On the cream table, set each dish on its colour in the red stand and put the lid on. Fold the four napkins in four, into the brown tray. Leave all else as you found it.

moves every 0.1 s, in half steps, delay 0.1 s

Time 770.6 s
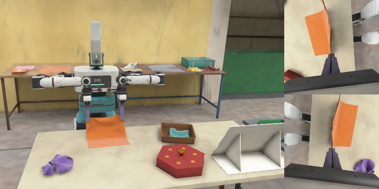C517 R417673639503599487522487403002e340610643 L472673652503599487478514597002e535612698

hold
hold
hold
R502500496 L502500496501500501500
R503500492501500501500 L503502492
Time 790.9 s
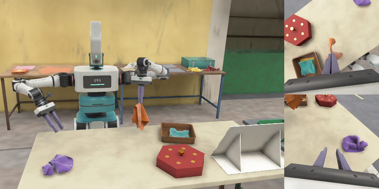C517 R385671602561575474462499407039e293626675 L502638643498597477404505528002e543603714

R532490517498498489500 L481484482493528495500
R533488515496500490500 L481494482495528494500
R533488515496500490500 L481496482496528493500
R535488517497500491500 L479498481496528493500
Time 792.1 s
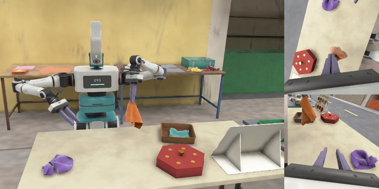C517 R407664613576558469462500407039e293627674 L488634631495595469444523580002e536601704

R533488515497498491500 L479498484496528493500e489498485
R533488515497500491500 L479498481495528494500e489498485
R533488515495500491500 L479496481495528494500
R533488515495500491500 L479496484495528491500
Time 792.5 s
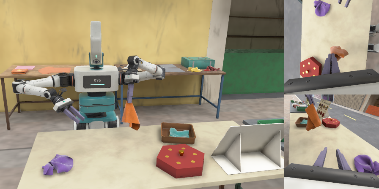C517 R414661616579552468463500407039e294628672 L484634627493594467464528589002e534601701

R535488517496500490500 L479498484495530491500
R533488515497500491500 L481498482496530493500
R533488515497500491500 L481498482495528494500
R533488515496500490500e512502486 L478498482495528494500
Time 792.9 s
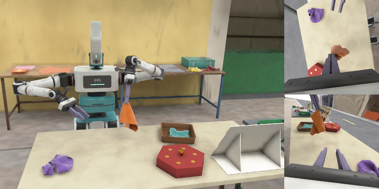C517 R423658620583545466463500407039e296629670 L479633623490593466489533594002e531601698

R533488515496500490500 L478498482496528493500
R533488515496500490500 L481496482496528493500
R533490515497500491500 L479498484495530491500
R533488515497500491500 L479498484495530491500
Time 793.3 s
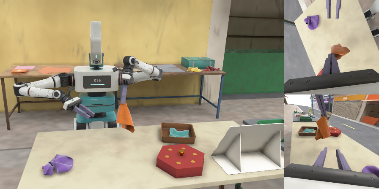C517 R430656624586538465462500407039e299631666 L474633619488593465512536592002e528601694

R533488515495500491500 L479498484496528493500
R531488515495500491500 L481498482495526494500e488494490
R528490512497500491500 L482498484495524494500
R521492511 L488496490496518496500
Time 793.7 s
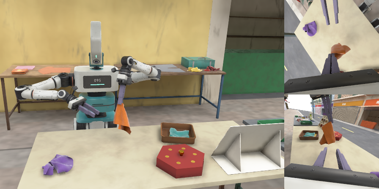C517 R436654626588532465462500407039e303636663 L471632616486593465530538588002e525600691

R514494506497500497500 L492498494499512499500
hold
hold
hold
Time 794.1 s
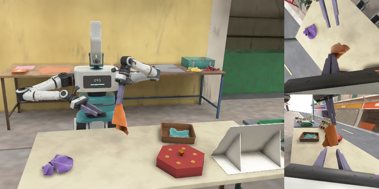C517 R438653627588531464462500407039e304638662 L469632615485592465535538586002e524601691

hold
hold
hold
hold
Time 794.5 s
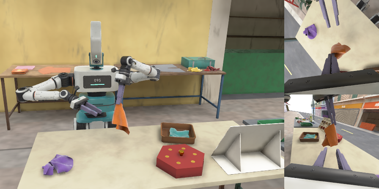C517 R438653627588531464462500407039e304638662 L469632615485592465534538586002e524601691

hold
hold
hold
hold
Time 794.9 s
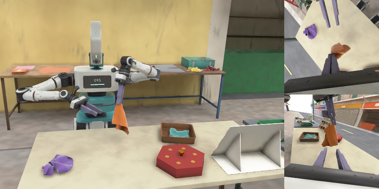C517 R438653627588531464462500407039e304638662 L469632615485592465534538586002e524601691

hold
hold
hold
hold
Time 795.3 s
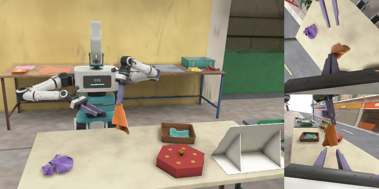C517 R438653627588531464462500407039e304638662 L469632615485592465534538586002e524601691

hold
hold
hold
hold
L499500499500496500500
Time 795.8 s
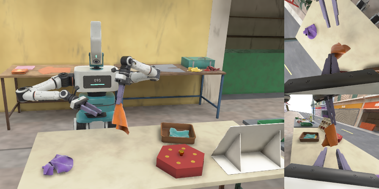C517 R438653627588531464462500407039e304638662 L469632615485592465534538586002e524601691

L499500499500492500500
L500500500500484503500
L500500500501476507500
L500500500501472507500
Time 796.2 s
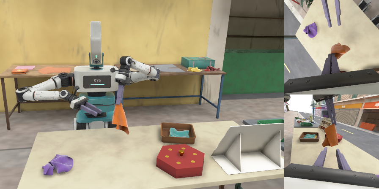C517 R438653627588531464462500407039e304638662 L469632615487592464525539589002e524600691

L499500499501472507500
L499500499501470507500
L501500499501470507500
L501500499500470508500
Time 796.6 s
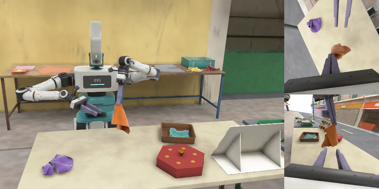C517 R438653627588531464462500407039e304638662 L469632615490592462503539592002e523600690

L500500500500470508500
L500500500501470507500e497490503
L500500500501470507500
L500500500501470507500
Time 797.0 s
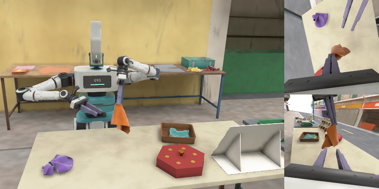C517 R438653627588531464462500407039e304638662 L469632615494592460479538590002e523598691

L500500500501470507500
L499500499500470508500
L500500500500470508500
L500500500501472507500
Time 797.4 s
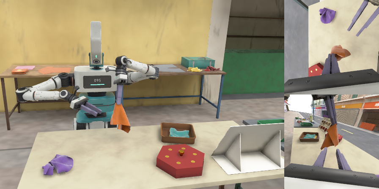C517 R438653627588531464462500407039e304638662 L469632614497591459457536583002e522598690

L500500500501470507500
L500500500501470507500
L500500500500470508500
L500500500500470508500e494490500
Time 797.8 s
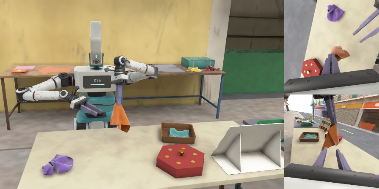C517 R438653627588531464462500407039e304638662 L469632614501592460437532571002e520597689

L501502501501470507500
L500500500501470507500
L500500500501470507500
L500500500501470507500
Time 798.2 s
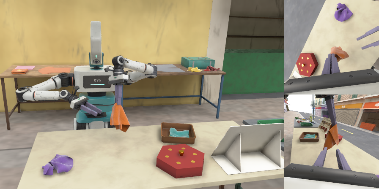C517 R438653627588531464462500407039e304638662 L469632614505592461421528554002e518595688

L500500500500472508500
L501500501500472508500
L500500503501474507500
L499500501501480504500
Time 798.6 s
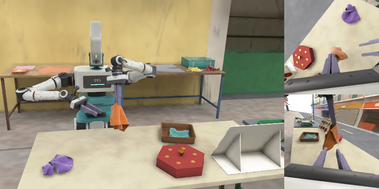C517 R438653627588531464462500407039e304638662 L470632615508593463408522534002e517595687

L500500500500488503500
hold
L500500500
hold
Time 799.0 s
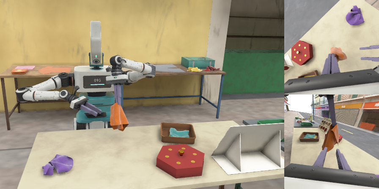C517 R438653627588531464462500407039e304638662 L470632615509593463406521529002e516594687

hold
hold
hold
hold
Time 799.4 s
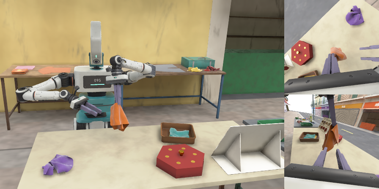C517 R438653627588531464462500407039e304638662 L469632615509593463407521529002e516594687

hold
hold
hold
hold
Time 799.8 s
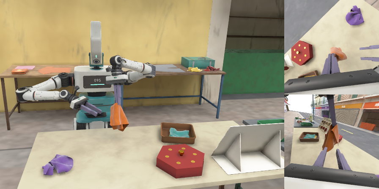C517 R438653627588531464462500407039e304638662 L469632615509593463407521529002e516594687

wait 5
R504502496499498499500
R507504490496498498500
R515508481490498498500
R521510472486498497496
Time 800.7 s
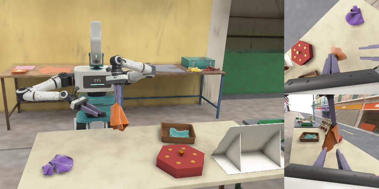C517 R439653626589529464463498407039e306639661 L469632615509593463407521529002e516594687

R524512470486498497500
R525512468483498497494
R525512466483498497500
R525512466483498497500
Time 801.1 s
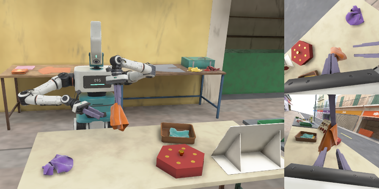C517 R445656619590523463465487407039e311645659 L469632615509593463407521529002e516594687

R525512468483498497500e528540495
R525512468483498497500e528546498
R525510471487500498500e530538497
R525508477492500497497e528530495
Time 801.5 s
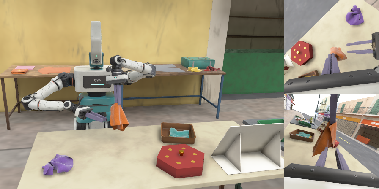C517 R450659612591516462466477409033e317653657 L469633615509593463407521529002e516594687

R526506484496500498500e528526495
R526504487e528524495
R524504488
R524504488
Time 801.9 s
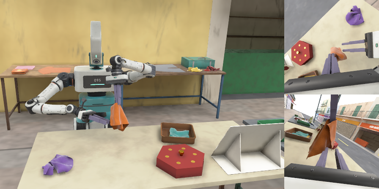C517 R456660608591514462466474409030e324657656 L469632615509593463407521529002e516594687

R526504490
R526502490
R524502491
R522504491
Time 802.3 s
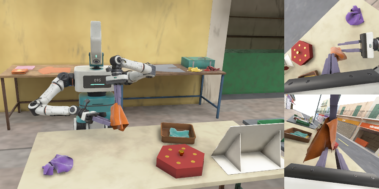C517 R462661606591514462466475409030e330659654 L469632615509593463407521529002e516594687

R514504492
R510502496
hold
R501500499
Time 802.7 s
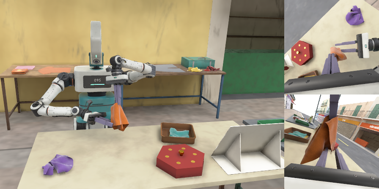C517 R465661604591514462466474409030e332659653 L469632615509593463407521529002e516594687

hold
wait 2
R501500499
R504500499
R506500497
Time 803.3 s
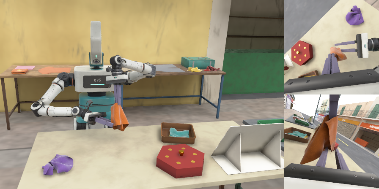C517 R465661604591514462466475409030e333659653 L469632615509593463407521529002e516594687

R506500497
hold
hold
hold
R500500500499500499470
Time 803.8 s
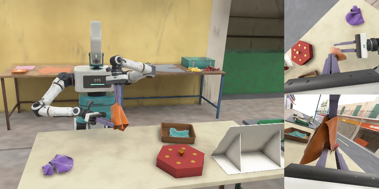C517 R466661604591514462466475409030e333659653 L469632615509593463407521529002e516594687

hold
R500500500500500500500
hold
hold
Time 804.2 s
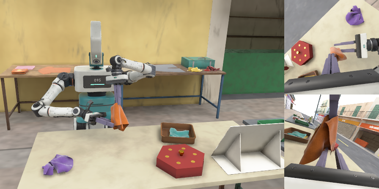C517 R466661604591514462466474410011e333660653 L469632615509593463407521529002e516594687

hold
hold
hold
hold
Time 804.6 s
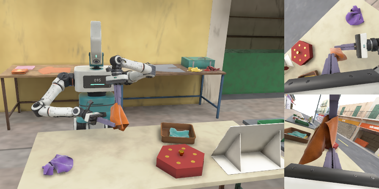C517 R466661604591514462466474410002e333660653 L469632615509593463407521529002e516594687

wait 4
R496496498501502501500 L500500500499500501500
R487490498503502506500 L500500500494500503500
R477480496507504510500 L500502500491500505500
R470472495507506513500 L500500500488500505500
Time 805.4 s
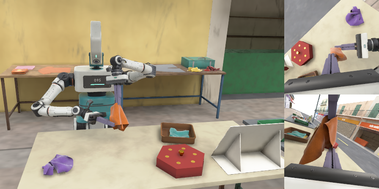C517 R464660603590517461465475410002e331656652 L469633615508592461406520528002e518595688

R465468494508506514500 L501500499487502507500
R462466494509506516500e475436485 L501500501486502508500e530508524
R461466493511508517500 L501500501484502509500
R461466496509508519500 L500500500483502508500
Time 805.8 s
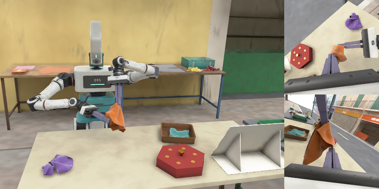C517 R456653602586529458463476410002e326644649 L469633615503587451406518527002e525597693

R466466496505506520500 L497500500486502508500
R472468496501504521500 L497500500488504508500
R479470501496502525500 L496502498488506508500
R486472502490498528500 L496502498488506508500
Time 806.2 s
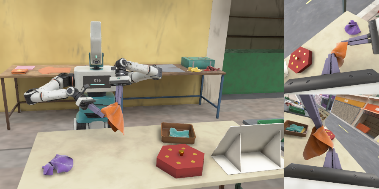C517 R449645601578543455463473411002e325633647 L469633615496582442405515528002e530601697

R490474501488496528500 L494502500490506510500
R489472500486498529500 L493502498490506510500
R489472500488498531500 L493502498490506510500
R490472501488496531500 L493502498490506510500
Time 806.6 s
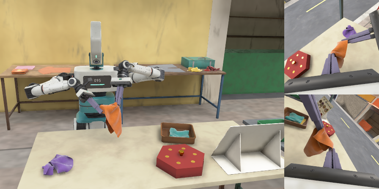C517 R446639602568555452473458414002e330622645 L468633614488576436406512531002e534605700

R490472501486496529500 L494502497490508510500
R490472501486498529500e527444497 L493502498490508510500
R490472501486498529500e528446498 L493502498490506510500
R489470502488496531500 L494502500490506510500
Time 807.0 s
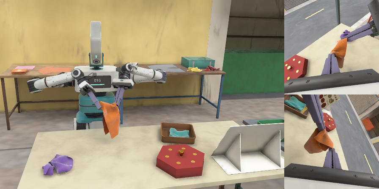C517 R444633602556564447486444418002e336611644 L466634614479569431407508536002e538609704

R489472500488496531500 L493502498490508510500
R490472501488496531500 L493502498490506510500
R493474504490494531500 L493502498491506508500
R496476504493492531500 L490502498491506508500
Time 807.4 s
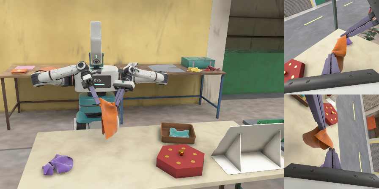C517 R442627602542570442503435424002e343601644 L465634614471562427408504539002e541614707

R498478504495492530500 L490502498490506507500
R498478504496492531500 L490502498491506505500
R500478506497490532500 L489500500493508507500
R500478506497490532500 L489502497493508507500
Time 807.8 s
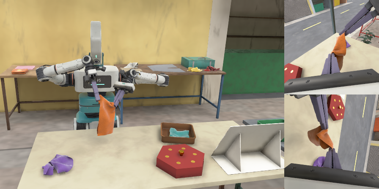C517 R441621603526577442526437427002e353593646 L462634613464555425411502545002e543617710

R500478506497490530500 L489502497491506508500
R498476504497490530500 L489502497490506507500
R497476506496490531500 L490502498491506505500
R500476506496490531500 L490502498493506507500
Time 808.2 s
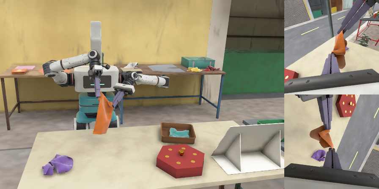C517 R441617604514581443544443430002e362586649 L460635613458548423412501548002e544620712

R500478506497492530500 L490502498493506507500
R498480504498492527500 L490502498491506505500
R499484501498494521500 L493502498494504505500
R499490501498496513500 L496502498497502503500
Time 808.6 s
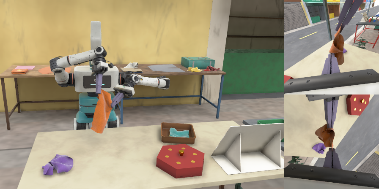C517 R441612606500581441560453435002e371582653 L458635612453542422415500552002e545623713

R500494500
R500498500
R500500500500500500500
hold
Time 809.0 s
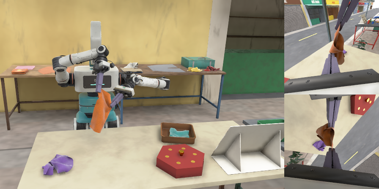C517 R441611606498581441562455436002e372581654 L458635612452541422415500552002e545624713

hold
hold
hold
hold
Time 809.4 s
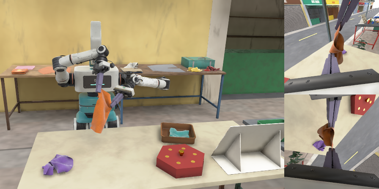C517 R441611606498581441562455436002e372581654 L458635612452541422415500552002e545624713

hold
hold
hold
hold
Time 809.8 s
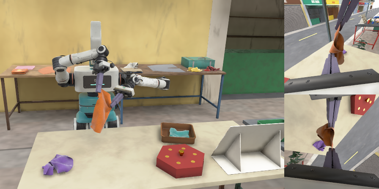C517 R441611606498581441562455436002e372581654 L458635612452541422415500552002e545624713

hold
hold
hold
hold
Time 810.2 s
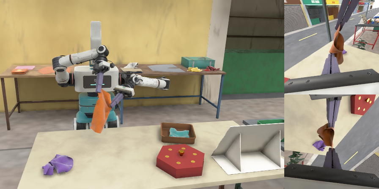C517 R441611606498581441562455436002e372581654 L458635612452541422415500552002e545624713

hold
hold
hold
hold
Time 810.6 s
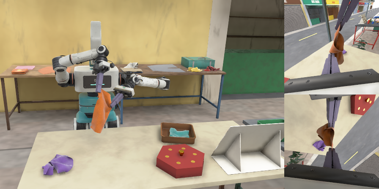C517 R441611606498581441562455436002e372581654 L458635612452541422415500552002e545624713

hold
L500500500500500500510
L500500500500500500505
L500500500500500500511
